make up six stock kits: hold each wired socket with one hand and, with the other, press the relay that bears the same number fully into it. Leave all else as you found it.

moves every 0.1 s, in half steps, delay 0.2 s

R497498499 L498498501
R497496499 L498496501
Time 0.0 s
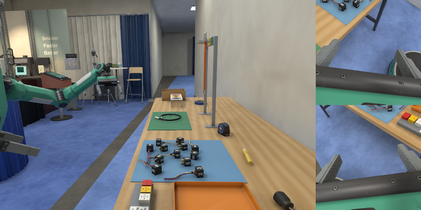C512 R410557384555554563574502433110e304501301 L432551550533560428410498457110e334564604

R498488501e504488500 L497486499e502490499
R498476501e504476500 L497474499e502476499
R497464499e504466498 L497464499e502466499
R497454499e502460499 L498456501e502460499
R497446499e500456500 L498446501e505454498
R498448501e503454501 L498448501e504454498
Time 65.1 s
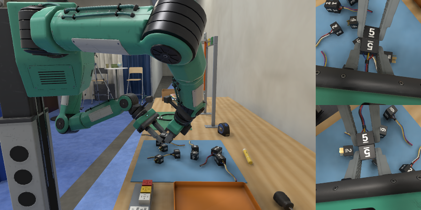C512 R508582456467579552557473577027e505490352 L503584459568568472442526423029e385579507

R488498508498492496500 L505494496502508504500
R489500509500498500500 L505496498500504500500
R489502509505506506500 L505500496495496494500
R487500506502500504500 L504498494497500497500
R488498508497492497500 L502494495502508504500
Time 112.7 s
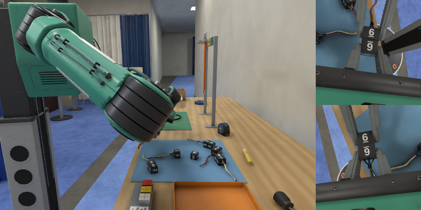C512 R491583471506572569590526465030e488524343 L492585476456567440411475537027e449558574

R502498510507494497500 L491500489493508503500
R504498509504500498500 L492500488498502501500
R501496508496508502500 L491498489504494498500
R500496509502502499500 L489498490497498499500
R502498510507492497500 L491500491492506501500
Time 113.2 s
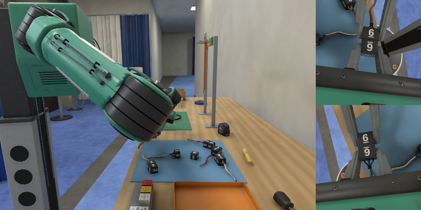C512 R491583471507572569589526464030e488525344 L492585476456567440411475537027e449558574

R504498509504498498500 L493500490496502500500
R501496508496508502500 L493498490504496498500
R501498508502502499500e506500508 L491500491500500500500
R501498508509492496500 L491500491492508501500
R503498507507494497500 L494500492492506501500
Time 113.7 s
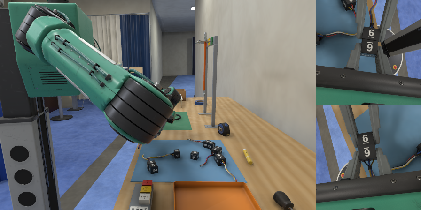C512 R490582472507573568589526463030e488525344 L491584476457568440410475536027e449558574

R501496508500502500500 L492498493498500501500
R500496504498504501500 L492498497502498499500
R498498501 L496500500502498499500
R498500496498502501500 L499502503504498498500
R498500495496502502500 L501500508
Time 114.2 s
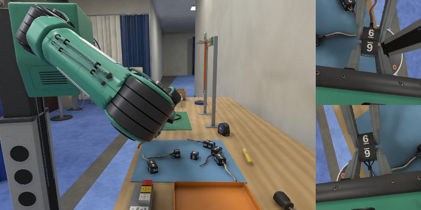C512 R491582472507572569590526465029e488524344 L491584476456566439411475538027e449558574

R497500493
hold
hold
L498498501500500500500
hold
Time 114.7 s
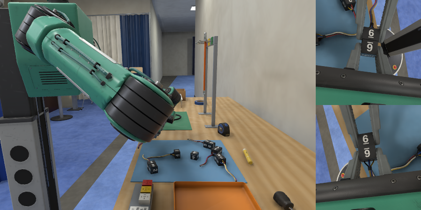C512 R491583472507572569590526465029e488524344 L491585476456567440411475537027e449558574

hold
hold
L498498501500500500500
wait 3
L498498501
hold
hold
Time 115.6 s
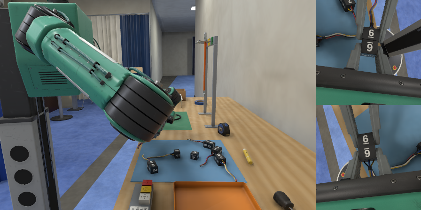C512 R490583471506573569590526464029e488524343 L491585475456566439411475538027e449558573

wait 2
L498498501500500500519
hold
R498498501
hold
R499494494 L501494508502500499500
R505490478 L510486522505500498500
R520488461498506496500 L517478532505500496500
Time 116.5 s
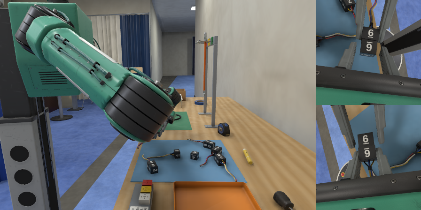C512 R490583471507573568589526464029e488524343 L491584475456566439411475538046e449558573

R538490448496514491500 L520472535505500491500
R554494439493520485500e470478458 L518472531509504485500
R568498432493522484500 L516478526515508476500
R576504431493524484500 L514486522519508469500
R582512433493524484500 L512490523520508467500
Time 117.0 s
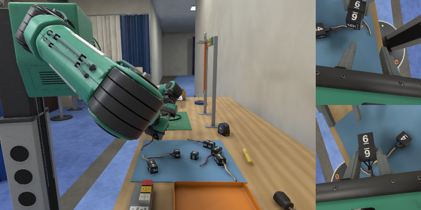C512 R500581458519574564587518453029e481518332 L496579483461573444409480538046e452553578

R578524439493524484500 L511490524520510467500
R571542444491522484500e481514493 L511488526521510469500
R554556458492518488500e488524503 L510486526521510469500
R528568479497510493500e494532511 L510486528521510469500
R506570495e491540515 L510488528521512469500
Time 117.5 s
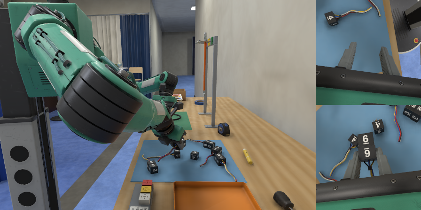C512 R522589441543574552576502435029e474520328 L500576490484592464410502544046e455546583

R498558501e486542513 L510488528524510470500
R496538500e483536510 L509486529524510470500
R496520502e486524504 L509486529522512470500
R498506501500500500514e493514503 L509488531522512470500
R498504501 L509490531522512470500
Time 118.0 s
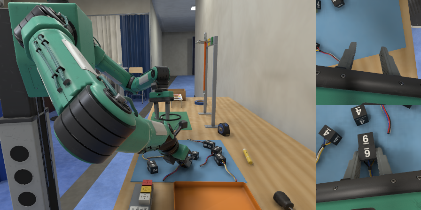C512 R523602440544574551575501434029e470529330 L503573496506598482417515554046e458540587

L509490531524512470500
L508490532524512470500
R498492501 L508492533518510468500
R498480501 L509494535515508465500
R500462504500498500500 L507500536512504464500
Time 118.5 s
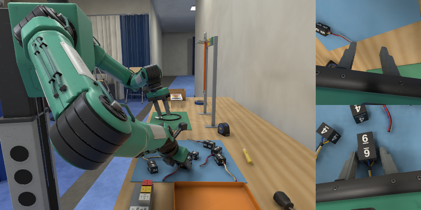C512 R523603440544574551575501434043e470529330 L506570505535593501431526567046e457536592

R504444509 L506506532508502464500e464494532
R517438523496492502500 L504512524502502471500
R535446548493484503500 L503516516501500482500
R547464565491480504500 L501514508507508492500
R547484566492482506500e579480563 L500508504522528499500
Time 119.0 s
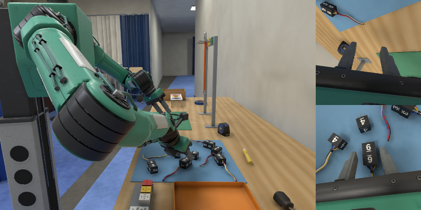C512 R526590445540576552579500438043e477523332 L508573512559580505441539570046e448536598

R537500553494486505500 L498500501537550503500
R521512532495490502500 L497498499551568506500
R507514515 L497498497558578507500e540446506
R502506504 L497496499562580507500
L498498501562580507500
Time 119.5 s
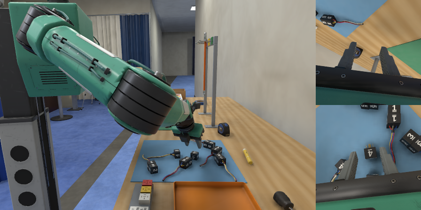C512 R535591456532580551585500447043e490521344 L508574513560580505475513596046e454527601

L497498499562582507500e538444501
L497498499562582505500
L497498499560582506500e536438497
L497498499561580508500
L500498500562580507500
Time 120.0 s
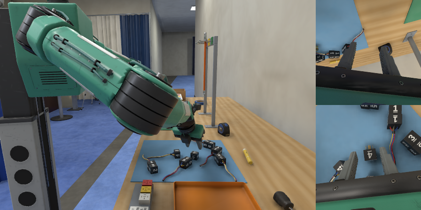C512 R535591456532580551585500448043e490521344 L508574513561579505547459579046e463512601

L499498498562582507500e539438485
L497498499562582505500
R498498501 L497498499562582505500e538432478
L498498501562582507500
L500498500562580507500
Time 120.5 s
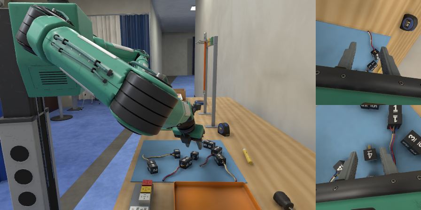C512 R535591456532580551585500447043e490522344 L508574513560580505580440496046e473496597

L497498499562580505500e526454475
L497498499562582505500e511480486
L496498502562582507500e504488498
L498498501558576507500e501496502
L497498499548562505500e502500499
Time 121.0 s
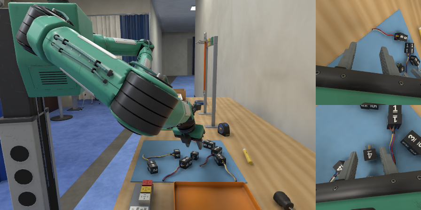C512 R535591456532580551585500447043e490521344 L508574513560580505541475412046e479486592

L497498499532544503500e497504503
L498498501516522502500
L498500501
hold
hold
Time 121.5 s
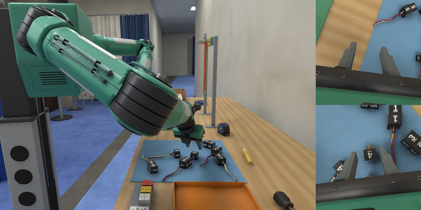C512 R535591457532580551585500447043e490522344 L508574513560580505508500400046e478486592

R497520497
R495540494500502500500
R494550496
R497544499
R498532501e500510511
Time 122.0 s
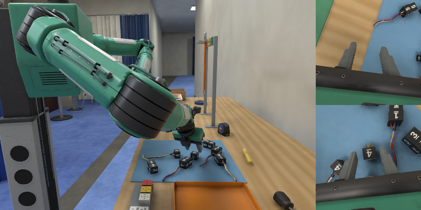C512 R535598456532580551585500447043e489525345 L508574513560580505509500400046e479486592

R498516501
hold
hold
R497498499500500500460
R497498499500500500460
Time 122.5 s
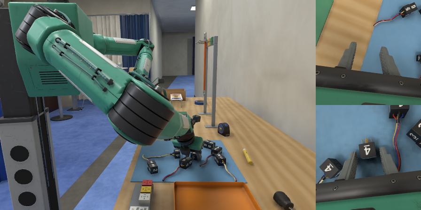C512 R535603456532580551585500447043e488527346 L508574513560580505509500400046e479486592

R498498501500500500466
R498498501
L498498496
L501500482
L502504462
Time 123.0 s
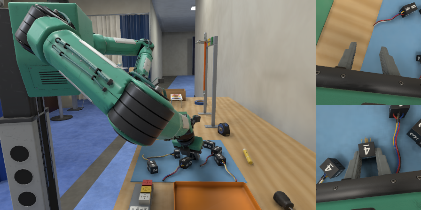C512 R535603456532580551585500447027e488527346 L508574512560580505509500400046e479486592

L507510438
R499496498 L510514419
R499488498 L511516407
R497474499 L511516403
R496452500500498500500 L511520403
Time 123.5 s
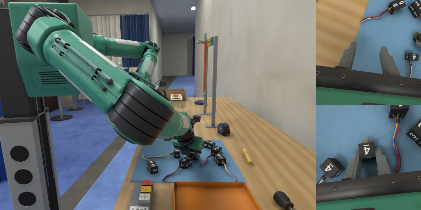C512 R535602456532580551585500447027e488527346 L511577495560580506509500400046e489492575

R497436499499496503500 L511524403
R498442495501486513500 L512528405
R493462490501476522500 L512532409
R494474487503472525500e529440502 L509540423
R493478490503472525500 L506542440
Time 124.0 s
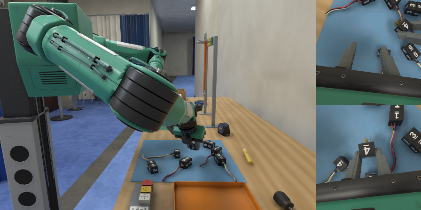C512 R534590454520582554589507455027e491516343 L514584470560580506509500400046e497503550

R493480490503472525500 L502538466
R489482490503472525500 L500528485
R487484491503472525500 L498514496
R486486489503472525500
R486488489503472525500
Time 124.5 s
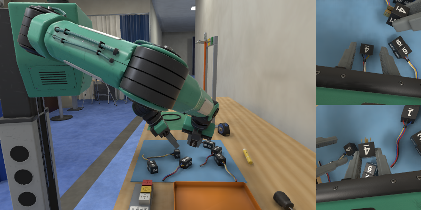C512 R532586451487581557593529479027e495511344 L515593460560580506509500400046e498510541

R486488489501472526500
R486488493501470526500
R484490494503472525500
R485492496503472525500
R485494496503472525500
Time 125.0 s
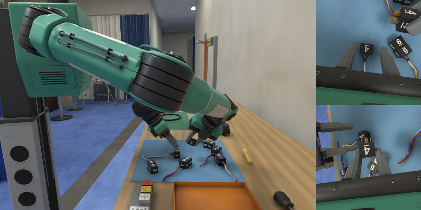C512 R528583447452572550585553506027e499514351 L515593461560580505509500400046e498510541

R485494500503472525500 L498500501
R485494505500472524500e528510562
R483494510500476520500e526506558
R482494514500480515500
R483498516
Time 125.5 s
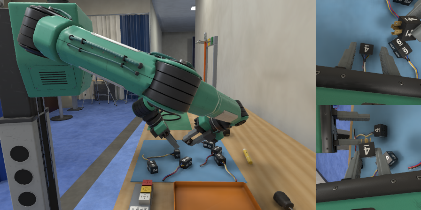C512 R525582448429560537569568524027e505517364 L515593461560580505509500400046e498510541

R486498517500496504500
R490498511
R494498507500500500500
hold
R498498501
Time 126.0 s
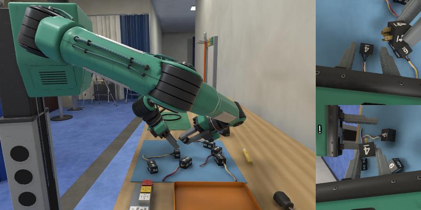C512 R523582451424556533565571528027e506518368 L515593460560580505509500400046e498510541

hold
L498510501
L497524503
L497540503500502500500e495518494
L498546501
L498542501
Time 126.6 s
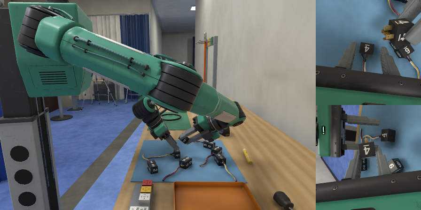C512 R523582451424556533565571528027e506518368 L515597461560580505509500400046e497512540

L496532502
L496518502
L496508502
hold
hold
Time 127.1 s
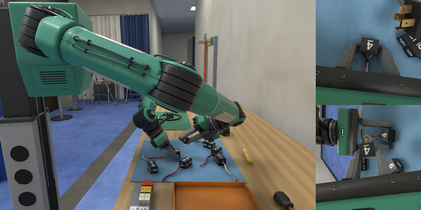C512 R523582451424556533565571528027e506518368 L515605461560580505508500400046e496517539

L498504501500500500460
L498504501500500500460
L498504501500500500460
L499504503500500500471
hold
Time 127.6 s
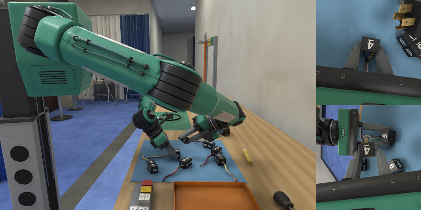C512 R523582451424556533565571528027e506518369 L515605461561579505508500400029e496517539

hold
L499498503
L499486503
L499464503
L498438501
L496430502504504498500
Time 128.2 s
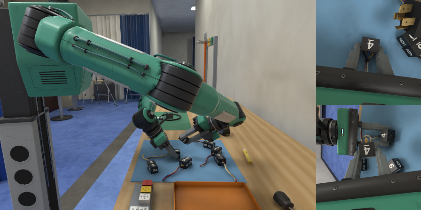C512 R523582451424556533565571528027e506518368 L515604461560580505508500400029e496515540

L498438505509514496500
L498456510514522492500
L497476512517528490500
L496486511519530489500
L496490511519530489500e508466494
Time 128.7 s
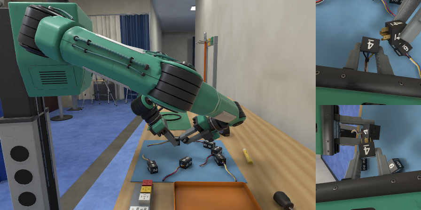C512 R523582451424556533565571528027e506518368 L515589462565576503494509401029e499504541

L497490512517530490500e507464492
L497492512517530488500
L499492512518530487500e503478503
L499492512519532489500e498494514
L499494512519532489500e496502526
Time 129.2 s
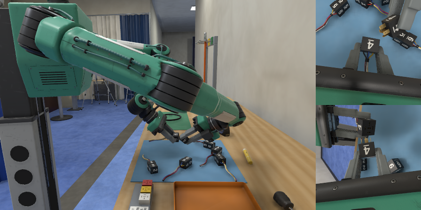C512 R523582451424556533565571528027e506518368 L515588465572570496471525408029e501496539

L496494511519530489500e495508528
L499494512518530487500e493510529
L500494509517530488500e492508532
L499496507517532490500e492504532
L501494506519532489500e492502532
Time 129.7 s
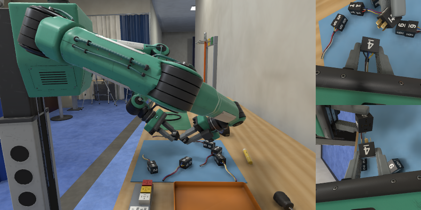C512 R523582451424556533565571528027e506518368 L515586467577563486449546427029e499497546

L502494505518530487500e492504532
L502496504517530488500e491508528
L503496501519530489500e492504530
L504496498519532489500e492502526
L506496493517530490500e491506524
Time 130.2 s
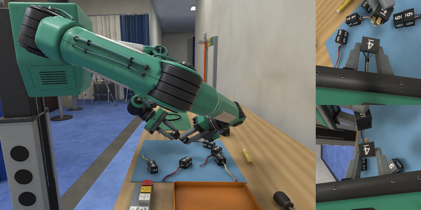C512 R523582451424556533565571528027e506518368 L516585468577558475438561450029e497498554

L507496490514524492500e492508521
L507496486508516494500e493512514
L507496481e494518507
L506498484e496516502
L501498493e498508501
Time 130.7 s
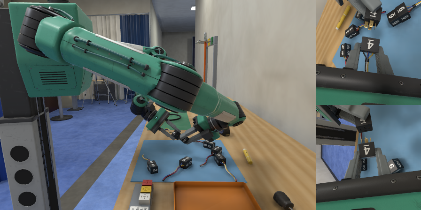C512 R523582451424556533565571528027e506518368 L518585466575556466435571472029e496501558

hold
hold
hold
R495498504
R493500508
R493500508500498500500
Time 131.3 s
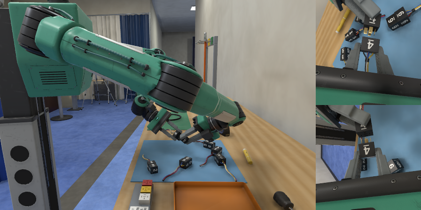C512 R523582451424556533565571528027e506518368 L518585464575556466435570472029e495502558

R494500507
R494498507
R494498507
R496498506 Le496508506
R496498506502500499500 L497498499e492516512
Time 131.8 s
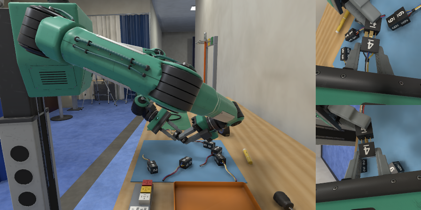C512 R522582453424556533565571528027e506518369 L519585464575556466435570472029e495502558

R494498507 L499498498e491520513
R494496507 L500498496499502498500e492518510
R494498507 Le494512507
hold
hold
